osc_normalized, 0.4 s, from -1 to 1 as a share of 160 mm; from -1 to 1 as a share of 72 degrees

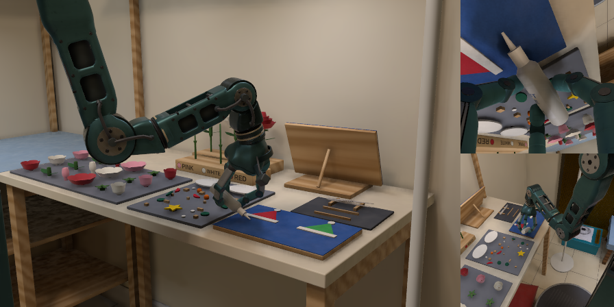R 414 -42 60, -10 45 -88, -66 64 40, 35, tips 0 -25 152, 24 14 153, -22 12 152. Base. Camera -219 -875 387, 59 78 -21, 79 -61 -2

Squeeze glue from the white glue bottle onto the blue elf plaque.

[-0.004, 0.000, -0.023, 0.000, 0.000, 0.000, 0.72, 0.000, 0.000, 0.000, 0.000, 0.000, 0.000, 0.000, 0.000, 0.000, 0.000, 0.000, 0.000]
